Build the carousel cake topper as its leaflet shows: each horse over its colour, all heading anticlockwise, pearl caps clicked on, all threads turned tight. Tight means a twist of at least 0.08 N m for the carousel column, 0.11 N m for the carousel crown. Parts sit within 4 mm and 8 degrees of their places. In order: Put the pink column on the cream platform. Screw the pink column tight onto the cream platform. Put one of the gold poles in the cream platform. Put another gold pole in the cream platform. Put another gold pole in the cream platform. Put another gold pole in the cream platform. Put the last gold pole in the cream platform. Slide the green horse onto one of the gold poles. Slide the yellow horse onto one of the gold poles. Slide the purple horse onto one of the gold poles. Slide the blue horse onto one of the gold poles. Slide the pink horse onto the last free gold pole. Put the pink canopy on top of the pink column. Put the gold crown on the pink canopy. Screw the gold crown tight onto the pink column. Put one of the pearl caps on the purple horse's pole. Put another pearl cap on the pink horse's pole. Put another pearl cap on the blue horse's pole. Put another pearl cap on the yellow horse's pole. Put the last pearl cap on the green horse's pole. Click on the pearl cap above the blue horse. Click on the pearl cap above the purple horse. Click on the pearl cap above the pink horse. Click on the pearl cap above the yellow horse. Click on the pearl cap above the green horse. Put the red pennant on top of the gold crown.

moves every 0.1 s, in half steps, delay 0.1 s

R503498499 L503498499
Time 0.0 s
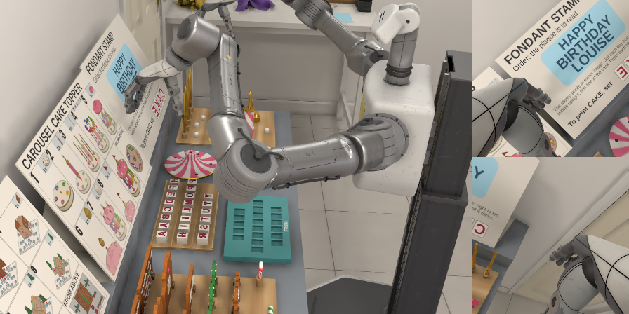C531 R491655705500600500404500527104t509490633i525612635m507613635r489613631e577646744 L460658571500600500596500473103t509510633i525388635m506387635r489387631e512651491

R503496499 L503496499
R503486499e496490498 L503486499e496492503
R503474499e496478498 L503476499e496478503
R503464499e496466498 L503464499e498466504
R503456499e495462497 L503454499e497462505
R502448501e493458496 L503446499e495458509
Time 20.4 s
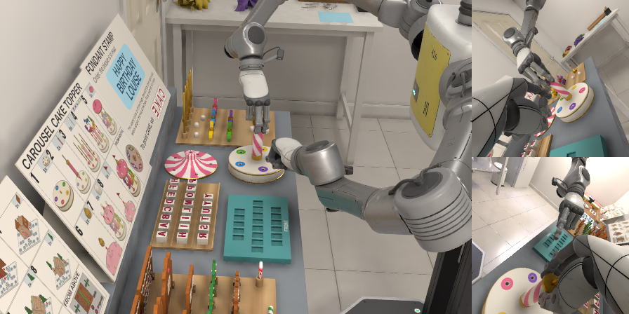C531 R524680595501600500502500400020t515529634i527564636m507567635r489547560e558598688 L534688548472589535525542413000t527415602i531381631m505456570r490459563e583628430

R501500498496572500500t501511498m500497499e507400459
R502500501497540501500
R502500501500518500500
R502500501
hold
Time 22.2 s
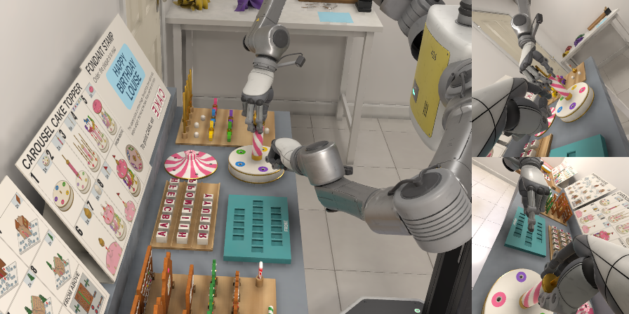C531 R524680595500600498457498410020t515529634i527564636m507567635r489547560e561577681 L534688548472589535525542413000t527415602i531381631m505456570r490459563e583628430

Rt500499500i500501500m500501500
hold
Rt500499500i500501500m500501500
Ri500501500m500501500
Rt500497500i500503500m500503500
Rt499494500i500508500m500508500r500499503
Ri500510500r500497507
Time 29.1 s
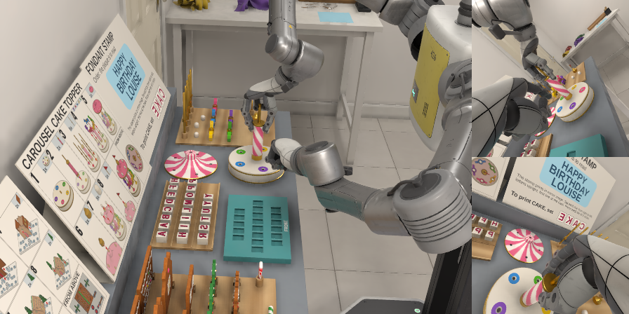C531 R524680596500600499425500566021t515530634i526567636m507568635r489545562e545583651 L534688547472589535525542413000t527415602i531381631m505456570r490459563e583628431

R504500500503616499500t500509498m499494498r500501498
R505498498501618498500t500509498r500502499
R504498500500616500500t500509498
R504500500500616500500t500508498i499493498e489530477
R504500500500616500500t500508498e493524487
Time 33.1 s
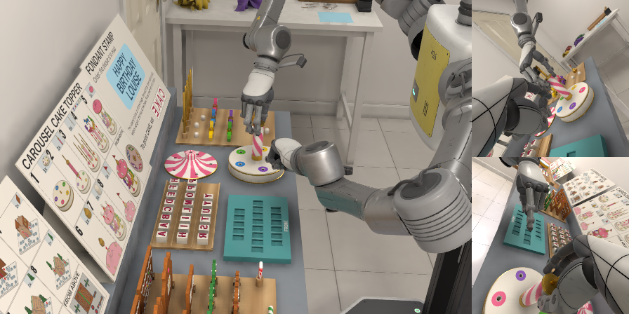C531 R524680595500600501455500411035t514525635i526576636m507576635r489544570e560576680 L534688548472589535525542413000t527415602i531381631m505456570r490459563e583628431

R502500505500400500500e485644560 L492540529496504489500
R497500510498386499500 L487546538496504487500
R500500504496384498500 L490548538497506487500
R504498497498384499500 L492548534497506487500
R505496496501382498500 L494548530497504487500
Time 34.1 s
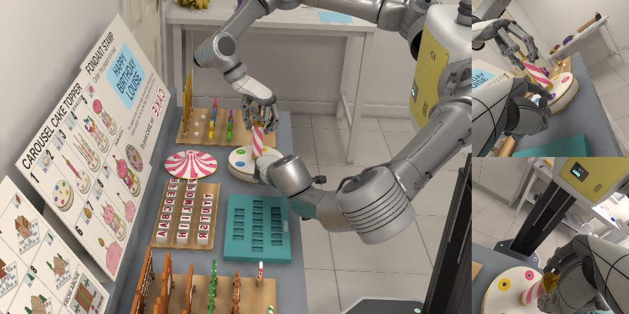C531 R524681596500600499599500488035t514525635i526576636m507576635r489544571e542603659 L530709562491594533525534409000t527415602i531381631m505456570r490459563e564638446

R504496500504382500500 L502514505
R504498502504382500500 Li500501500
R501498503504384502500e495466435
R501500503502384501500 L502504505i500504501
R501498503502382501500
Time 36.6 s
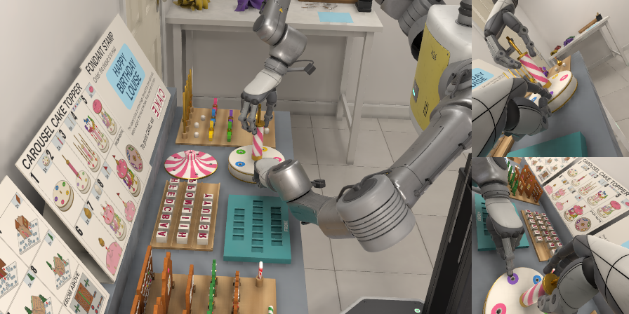C531 R524680595500600500423500436035t514525635i526576636m507576635r489544571e559572675 L530711563490593535525536410000t527415602i531381631m505456570r490459563e565641446

Rm500495500
Rt500503500i499494500m500495500
Rt500500499i499494500m500495500 Li500505502
Ri500494500m500495500 Li500506502
Rt501504499i500499499m500499499
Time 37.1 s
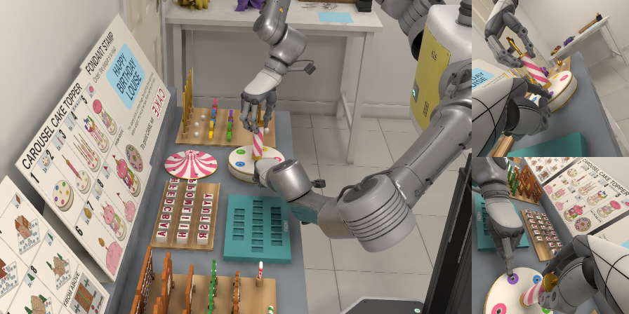C531 R524680595500600500423500436023t515529635i525567636m507569636r489544571e559572675 L530711562490593535525536410000t527415602i531381631m505456570r490459563e565641446

Rt501510499i500498499m500498499r500500499
Rt502515497i499497498m500497498r500500497 Li500506502
Rt501513497i499496499m500496498 Li500505501
R502500501500520500500t501512497i499495499m500495498r500500497
R502500501500564500500t501511497m500494498r500500497e478530491 Li500505501
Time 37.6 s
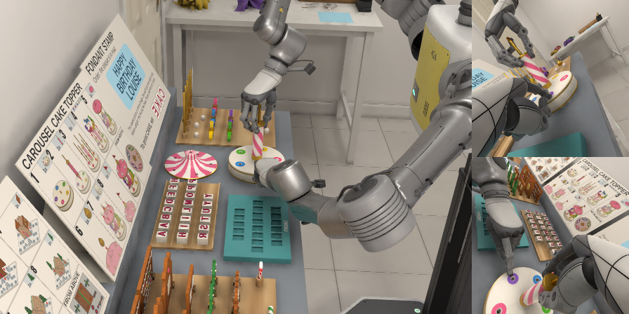C531 R524680596500600500423500437021t515531634i526567635m507569635r489544568e559573675 L530711563490593535525536410000t527415602i531381631m505456570r490459563e565641446

R502500501500600500500t501511497i499494498r500500497 Li500506502
R500500500500616500500t501511497r500500497e449526427
R502500501502618501500
R502500501502618501500t501511497r500501497
R504500502502618501500
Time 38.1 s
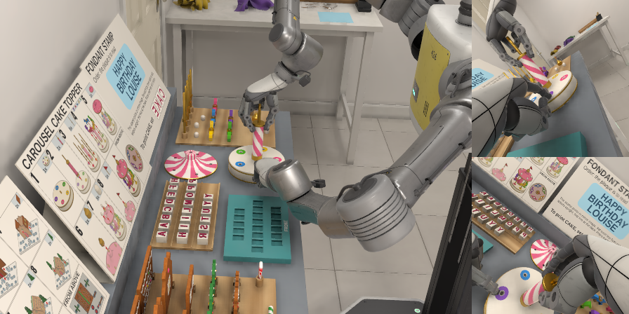C531 R524680596500600499402501520021t515531634i526567635m507569635r489544564e549580659 L530711562490593535525536410000t527415602i531381630m505456570r490459563e565641446

R504500502502618501500e465532410 Li500507503
R504500502503618499500t501511498r500501498
R504498502503618499500
R504500502501618498500
R504500500501618498500
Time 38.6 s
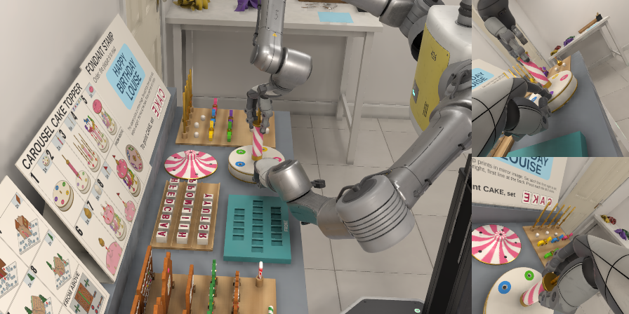C531 R524680596499600500468500595021t515531635i526567635m507569636r489545561e542590643 L530711562490593535525536410000t527415602i532381631m505456570r490459563e565641446

R506500501500616500500e489528477
R506500501500616500500e494520490 Li499507502
R504500500498616499500
R504500502498616499500
R502500501498616499500
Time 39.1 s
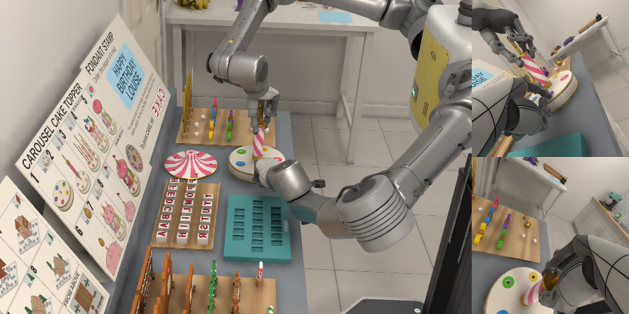C531 R524680596500600501565500576021t515532635i526568635m507570636r489546560e540598645 L530711563490593535525536410000t527415602i531381631m505456570r490459563e565641446

R503500499497616501500e506532559 L502506501
R503500499497616501500
R503500499497616501500e519532586
R502500501497616501500
R502500501497616501500
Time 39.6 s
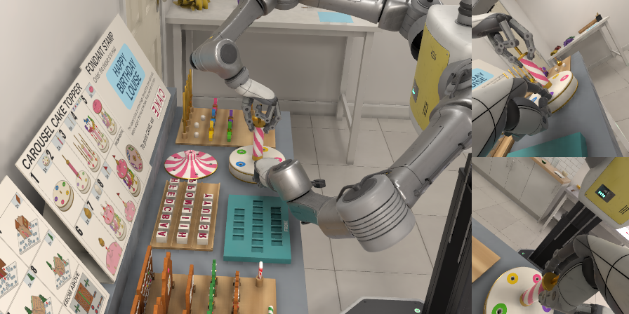C531 R524681596500600501600500493021t515532635i526568635m507569635r489546560e542603659 L530711563490593535525536410000t527415602i531382631m505456570r490459563e565641446

R502500501497616501500 Li499506503
R502500501497616501500
R500500500497616501500e553476581 Li500506502
R500500500497616501500 Li500505502
R500500500497616501500
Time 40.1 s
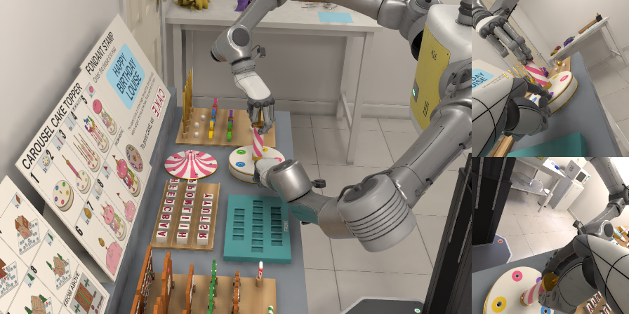C531 R524681596500600501535501406021t515531635i526567635m507569635r489546560e556599686 L530711563490593535525537410000t527415602i531382632m505456570r490459563e565641446

R500500500497616501500 Li500505502
R501500498497602501500
R500498500499572502500 Li500504501
R500498500499540502500
Li500505501
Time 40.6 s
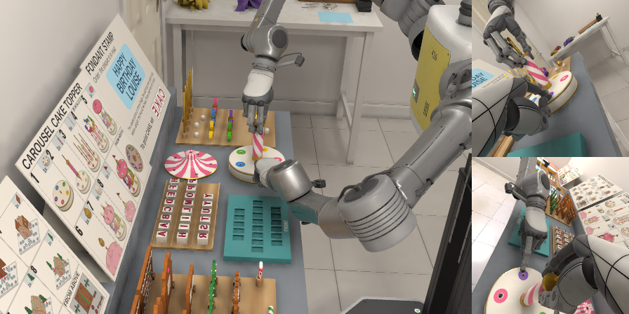C531 R524681596501600500457500410021t515531635i526567635m507569635r489546560e560577680 L530711562491593535525537410000t527415602i531382631m505456570r490459563e565641446

hold
Li500506502
hold
Rt501507498i499497499m500497499r500501500
Rt500501500i500499500m500499500r500501500
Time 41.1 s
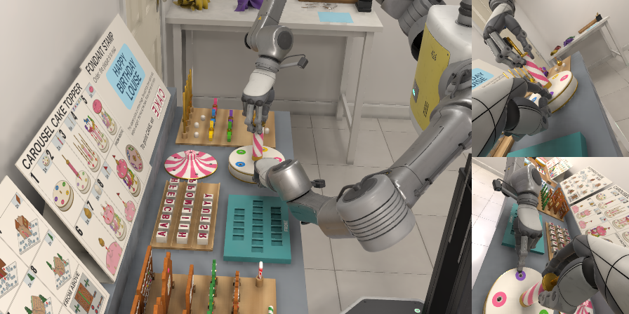C531 R524681595500600500451500413021t515531635i526567635m507569635r489546560e561572677 L530711563490593535525536410000t527415602i531381631m505456570r490459563e565641446

Rt500499500i500501500m500501500r500499500
Rr500499500
R501500503t500499500i500501500m500501500
Ri500501500m500502500
Rt499496500i500505500m500505500
Rt499495500i500509500m500506500r500499505 Li499505503
Rt500497499i500507500r500499506
Ri500503500r500500507
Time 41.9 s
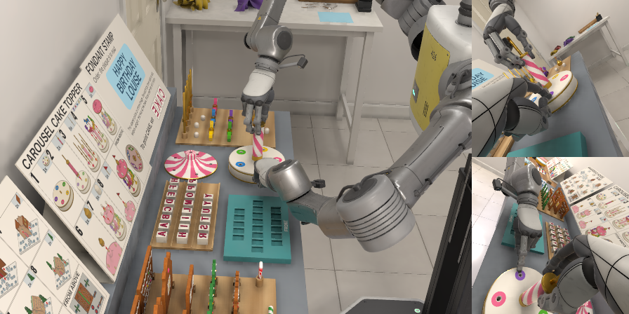C531 R524681596500600500452500413032t514526635i526573635m507574636r489545561e561573677 L530711563491593535525536410000t527415602i531381631m505456570r490459563e565641446

Rr500499506 Li500504502
hold
R503500499500482500500r500499503
R503500499500446500500e497602568 Li500504501
R502500505500414500500 Li500505501
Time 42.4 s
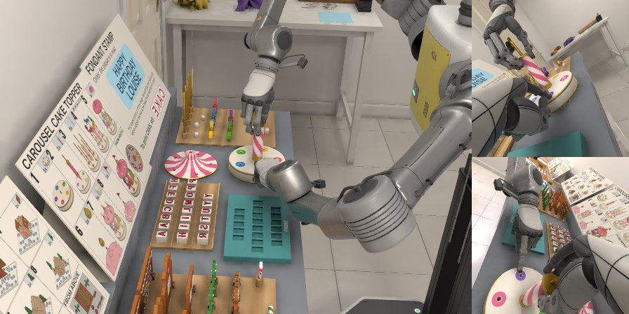C531 R524681595500600501459501409035t514525634i526576635m507576636r489543571e560581683 L530711562490593535525537410000t527415602i531380632m505456570r490459563e565641446

R500498509498398499500
R499498506498394499500 Li500504501
R500498500498394499500 Li499505501
R502498496498392499500
R504498497501392498500
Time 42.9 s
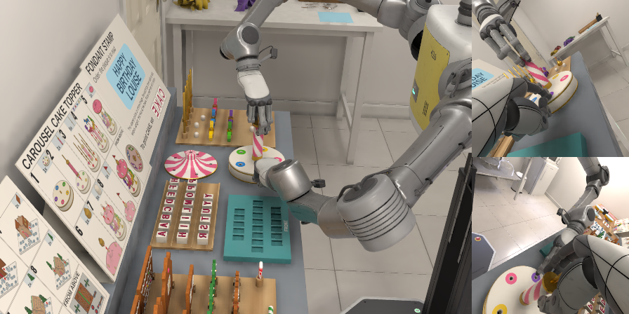C531 R524681596499600500545500411035t514525634i526576635m507577636r489543571e553603682 L530711563490593535525536410000t527415602i531381631m505456570r490459563e565641446

R503500499503392499500
R502500501503394499500 Li500506502
R503498499501404498500e462498411
R503498499503430499500 Li499507502
R503498499502458501500 Li499507503
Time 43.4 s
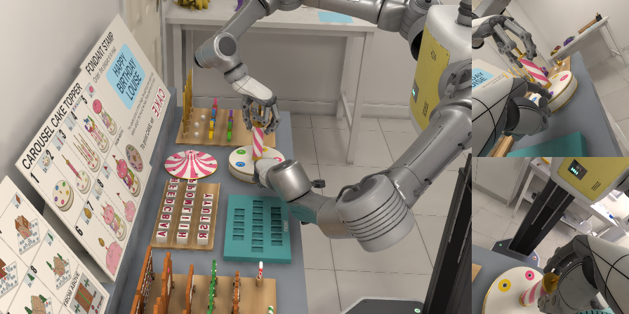C531 R524681596500600499596500473035t514525634i526576635m507576636r489543571e544606666 L530711563490593535525536410000t527415602i531381630m505456570r490459563e565641446

R502498501502482501500
R501498503502494501500
hold
Li499506502
hold
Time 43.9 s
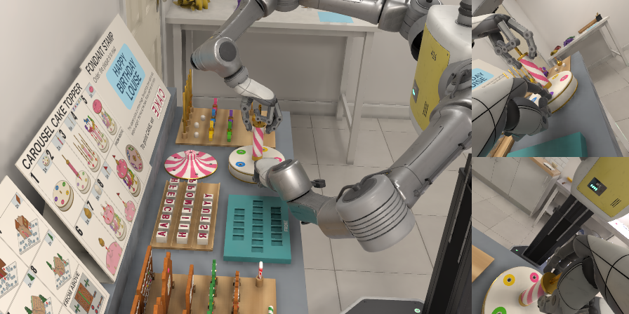C531 R524681595500600500600500492035t514525634i526576635m507576636r489543571e542605660 L530711563490593535525536410000t527415602i531382631m505456570r490459563e565641446

hold
R503498504
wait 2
R501500503 Li500506503
hold
Rt500501500i500499500m500498500
Rt501504500i500495500m500495500 Li500505502
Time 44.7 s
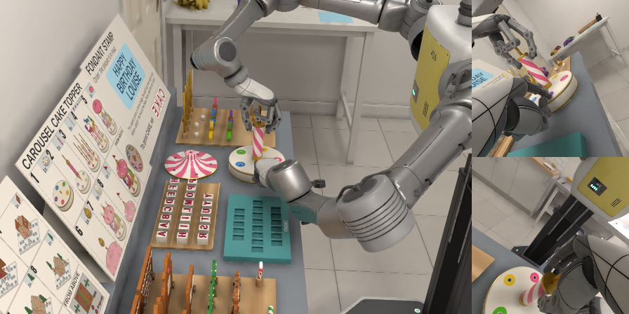C531 R524681596500600500600500492035t514525634i526576635m507576636r489543571e542605660 L530711562490593535525536410000t527415602i531381631m505456570r490459563e565641446

Rm500494500
Rt501504500i500495500m500494500 Li500504501
Rt501503500i500495500m500494500
Rt500503500i500495500m500494499
Rt500499500i499495500m500499499 Li499506502
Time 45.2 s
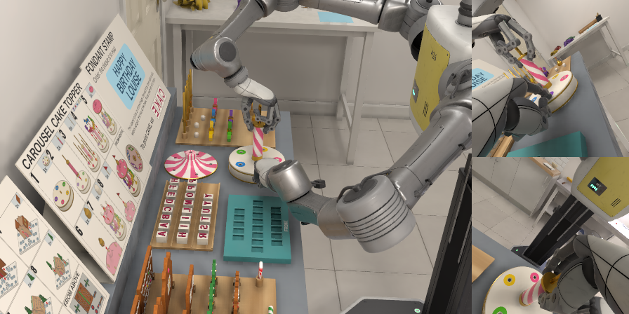C531 R524681596500600500600500492023t515529634i526569636m507569636r489543571e542605660 L530711562491593535525536410000t527415602i531381631m505456570r490459563e565641446

Rt501508498i499496499m499495498r500500499 Li499507502
Rt502520494i498492497m499490496r500500497
Rt502524492i498490496m499488495
R501498503500502500500t502520494i498491497m500490496r500500497
R503498504500530500500t501520494i499489497m500489496r500500497
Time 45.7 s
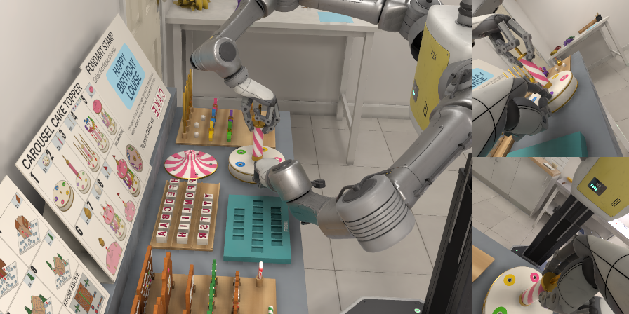C531 R524681596500600500600500491020t516532633i525568635m506567635r489543568e542605660 L530711563491593535525536410000t527415602i531381631m505456570r490459563e565641446

R503498504500564500500t501519495r500500497
R503498504499586502500t501521494r500500497
R503498504497594501500t502525492i497488496m499488495r500501497
R503498504498594499500t502527490i497487495m499486494r500501497
R503498504498592499500t502529490i497486495r500501497
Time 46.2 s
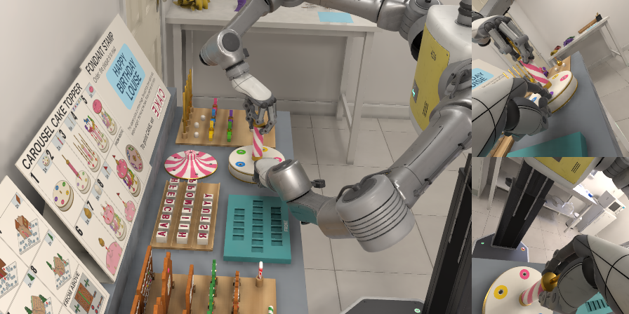C531 R524681596500600501571501430019t515531634i526567635m506567635r489544563e549605677 L530711563491593535525536410000t527415602i531381631m505456570r490459563e565641446

R503498504497578501500t502529490r500501498
R503498504497558501500t502528490
R504498502497546501500t502528490r500502499
R504498502500542500500t502528490e516480517 Li500507503
R504498502500542500500t502528490
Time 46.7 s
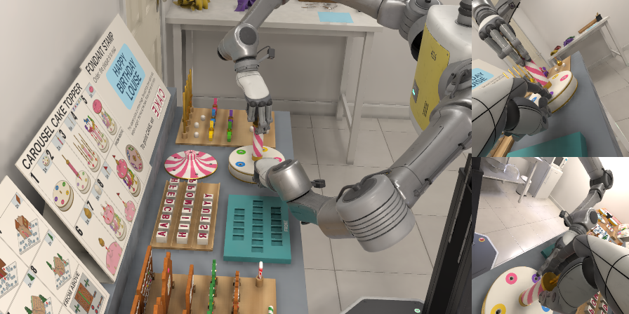C531 R524681596500600500526500403019t515532634i526567635m507567636r489546561e556600687 L530711563491593535525536410000t527415602i531381631m505456570r490459563e565641446

R504498502500542500500t502528490
R504498502499542502500t502528489
R504498502499542502500t502528489
R504498502500542500500t502528489
R502498501500542500500t502528489m499485493
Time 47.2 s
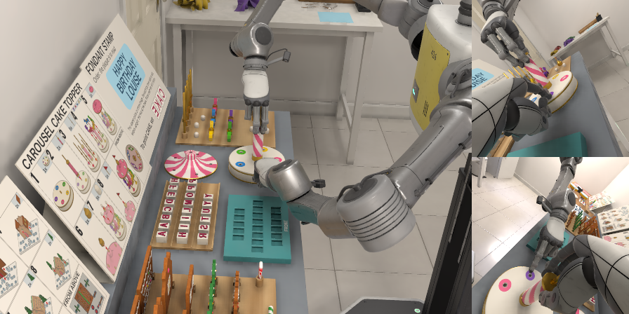C531 R524681596500600500494500400019t515532634i526566635m507568636r489547561e559595689 L530711563491593535525536410000t527415602i531382631m505456570r490459563e565641446

R501498503499532502500t502528490 L502498501
R499498502499518502500t501528490i497489496 L503488499i499506502
R499498502500516500500t501528490 L503482495
R499498502500524500500t501528490 L504482488
R501498503502528501500t501528490 L505484485i500498499
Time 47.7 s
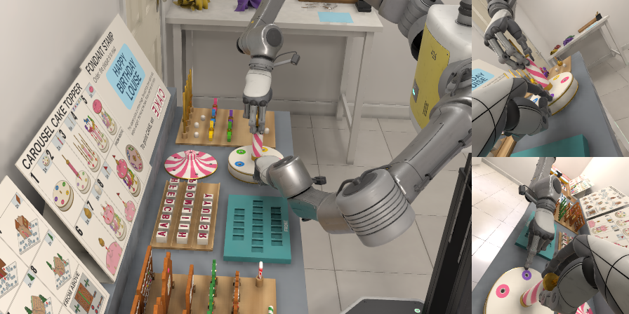C531 R524681596500600499470499405019t516532634i526566635m506569636r489547561e561585686 L530708561491594534525535410000t527415602i530387633m505456570r490459563e565637445

R502498501502528501500t501528490m500483493 L507488486i501495498
R501498503502520501500t501527490m500482492 L505492491i501495498
Rt501527490
Rt501527490i498490496m498481492
Rt501527490 L504498502i500499500
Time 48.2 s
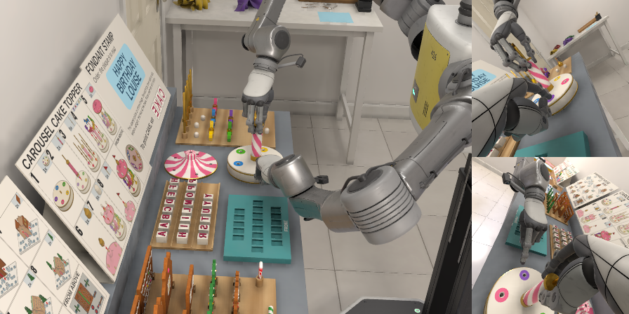C531 R524681596500600500458500409018t516533634i526565635m508570636r489547561e561577681 L530707559491594533525535410000t527415602i531382631m505456570r490459563e566635444

R504498502500500500500t501527490
Rt501527490
Rt500527490
Rt500527490
R504498502500500500500t500527490
Rt500527490i498491497
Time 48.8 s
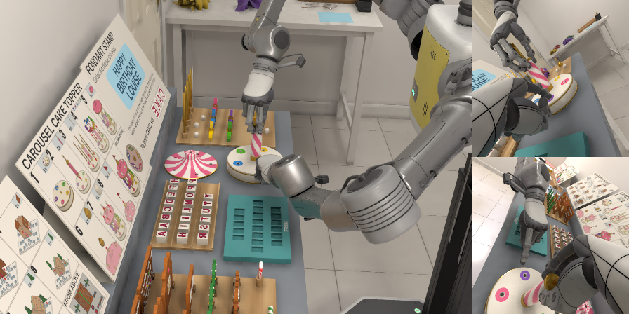C531 R524681596500600500458500409018t516533634i526565635m506569636r489547561e561577681 L531707559491594533525535410000t527415602i531381631m505456570r490459563e566635444

Rt500527490
Rt500527490
Rt500527490
Rt499515495i499495498m500489496
Rt500501500i500499500m500499500
Rt500499500i500501500m500501500
hold
Rt500500499i500501500
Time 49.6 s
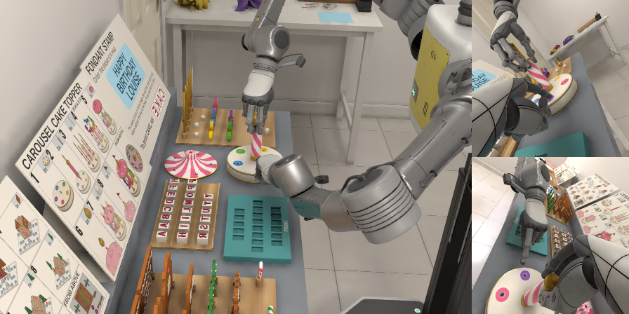C531 R524681596500600500459499409022t515531634i526566635m506572637r489547561e561577681 L531707559491594533525535410000t527415602i531381631m505456570r490459563e566635444

Rt500499500i500501500m500500499
Rt499496500i500504500m500504500
Rt499493500i500511500m500508499r500498505
Rt499492500i500512500m500509499r500499506
Rm500505499r500499506
Ri500503500m500501500r500499505 L502498501
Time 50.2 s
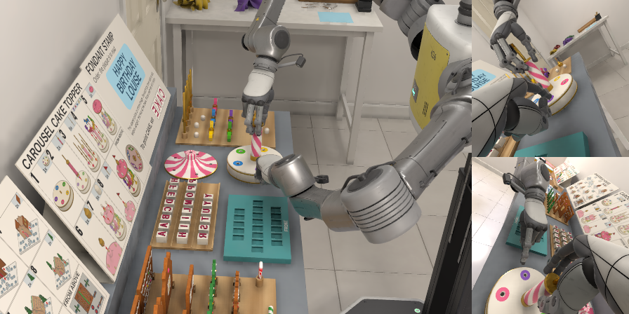C531 R524681596500600500458500409041t514523634i526579635m506581635r489545566e561577681 L531707559491594533525535410000t527415602i531381631m505456570r490459563e566635444

Rr500498505
R503488499500502500500
R502464501
R502438501
R504416502
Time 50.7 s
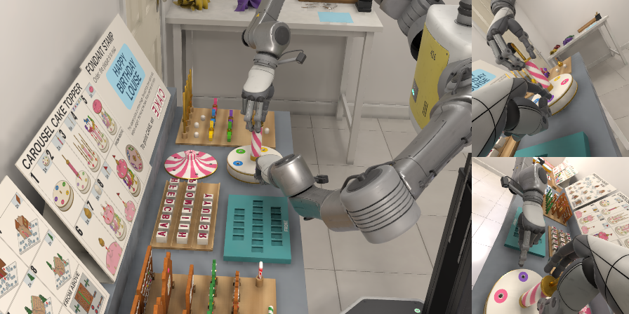C531 R524675596500600500457500410042t514522634i526579635m506580635r489543571e563573682 L530707559491594533525535410000t527415602i531381631m505456570r490459563e566635444

R504414502
R502428501
R502454501
R500478500
hold
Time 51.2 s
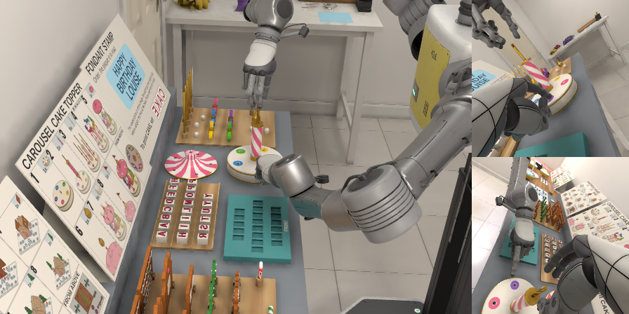C531 R524659596500600500457500409042t514522634i526579635m506580635r489543571e570566684 L531707559491594533525535410000t527415602i531381631m505456570r490459563e566635444

hold
hold
Ri500501501m500499500
Rt499494502i498509502m500492496
Rt497483502i496518502m499473477
Rt496474500i493526499m500471460
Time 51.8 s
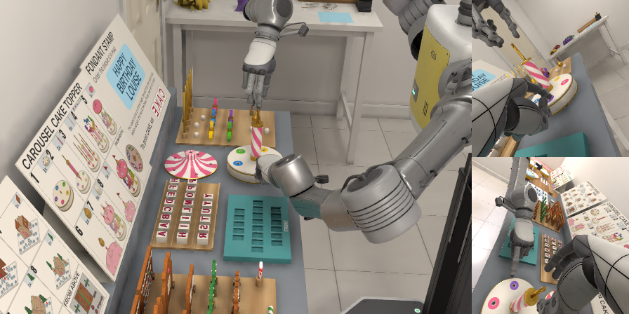C531 R524660596500600500458500409047t513515635i524589637m506568628r489543571e570566684 L531707559491594533525535410000t527415602i531381631m505456570r490459563e566635444

Rt497477498i494520498m501479455
Rt498484497i495514497m501493473
Ri497506498m501498485
Ri498503499
Rm500500496
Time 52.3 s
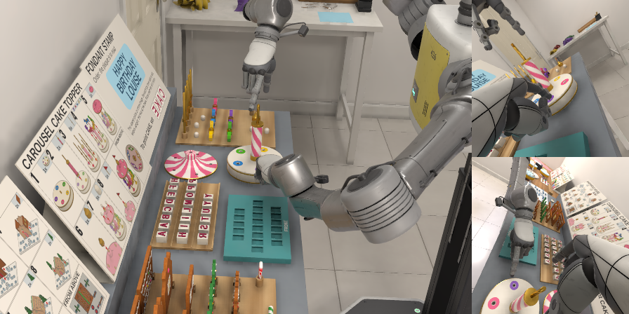C531 R524660596500600500458500409073t509490633i517612634m507547582r489543571e570566684 L531707559491594533525535410000t527415602i531381631m505456570r490459563e566635444

hold
hold
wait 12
R495494506500476500500t500503501i500496501 L507488481
R482490513500448500500t501507501i500492501 L509476460
R469490522500424500500t502510501i500490501 L508458441
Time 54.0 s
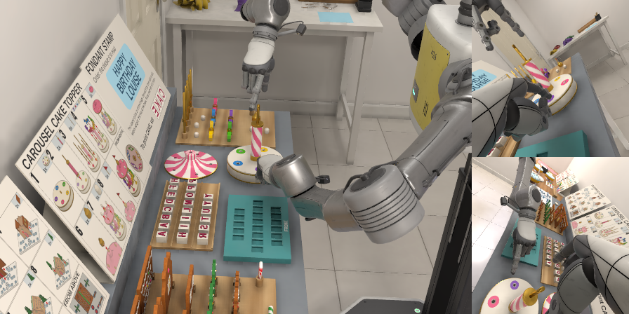C531 R522659597500600500473500404068t509493634i516608635m507547580r489543571e568574689 L532704555490594533525535410000t527415602i531381631m505456570r490459563e569632441

R463490524500408500500t502511500i500490500 L502444434
R462492521501398498500t502510500i500490500 L498434425500502500500
R462496517499396497500t502510500i500489500 L494428423
R463498515499398497500t502510500i500489500 L495424421501504498500
R466500519500398500500t502511500i500489500 L495424421
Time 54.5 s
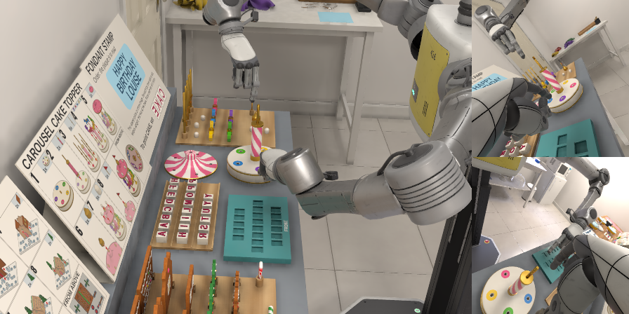C531 R512657602500600499556499417043t512509634i516590636m507547580r489543571e554592681 L531688537491594534523535409000t527415602i531381631m505456570r490459563e582612431

R467502521502396501500t502510500i500489500 L494424423499502497500
R468502524502396501500t502510500i500489500e444514389 L494424423498502499500
R468502524504398500500t501508500i500489500 L494424423498504499500
R467502526504398500500t501507500i500489500 L494424423
R469504527504396502500t501507500i500494500e475490404 L494424423
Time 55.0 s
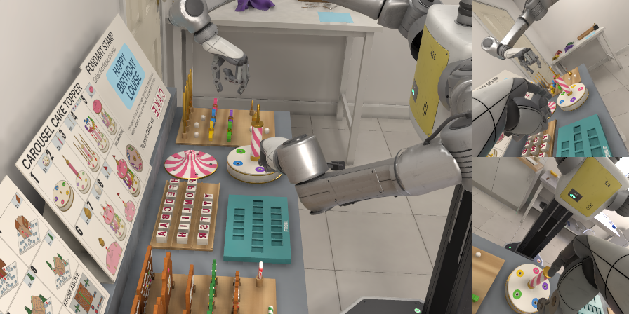C531 R503658608500600499600499492021t514523634i516573636m507547580r489543571e543596657 L529669517491594534522535409000t527415602i531381631m505456570r490459563e597596427

R469504529504396502500t501509501i500495500e487464410 L494426428499502497500
R472502533504396502500t500502500i500494499e497454427 L495436439
R471502535504396502500t501511497i502485496m500500497r500501498e503460450 L498454456500502500500
R470502536504396502500t500501500i499500500m501500500r500500501e506464474 L498474477
R470504536504396502500t500503500i500499500m500500501r500500501e510464494
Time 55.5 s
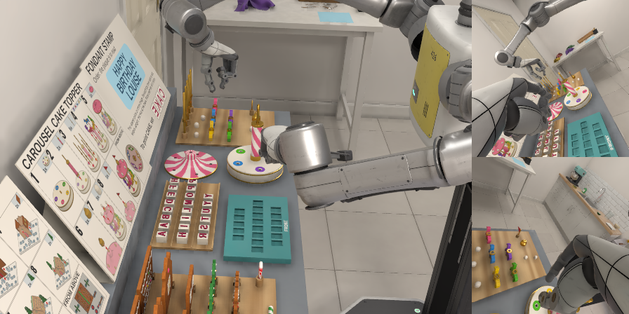C531 R495660615501600499567500574003t516534633i518561634m507547579r489544570e543586644 L528656503492594534521535409000t527415602i531381631m505456570r490459563e607592425

R470504536501396503500t500509498i501495498m500500499r500500498e516460513
R470504536501396503500t500500501i499504501m499500500r499500500e520458526 L503498504498500499500
R473502536501398503500t500498501r500500501e523464543 L504498502
R474502534501398503500r500500502e524476559
R472502533501396503500
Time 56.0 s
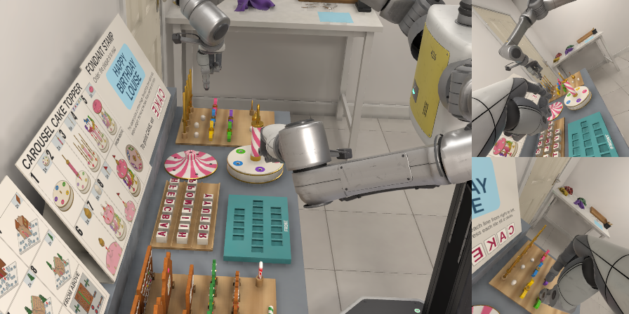C531 R487662624501600500484500599007t516534634i516567636m506547580r489543572e548577654 L528656503492594533521534408000t527415602i531381631m505456570r490459563e607591425

R469504534499396502500t500499500
R471506530499396502500i500501500
R474506529499396502500
R472508528499396502500
R469512529498400504500e535534585
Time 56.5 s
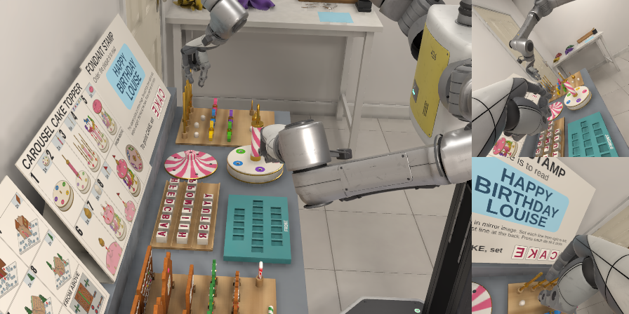C531 R479664631502600501412501547008t516533634i517568636m506547580r489544572e557577675 L528656503492594533521534408000t527415602i531381631m505456570r490459563e607591425

R463524528496414503500e522548567
R461536527496432503500
R472544519496460503500
R488544510
R499536502
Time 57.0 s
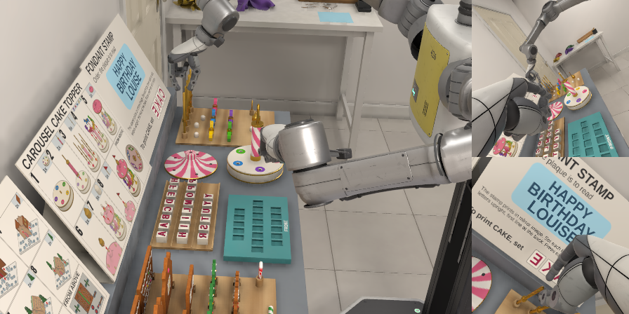C531 R471673636501600500400501500008t516533634i517568636m506547580r489544572e559588686 L528656503493594533521534408000t527415602i531381631m505456570r490459563e607591425

R503528499
R504516502
R504506502
hold
hold
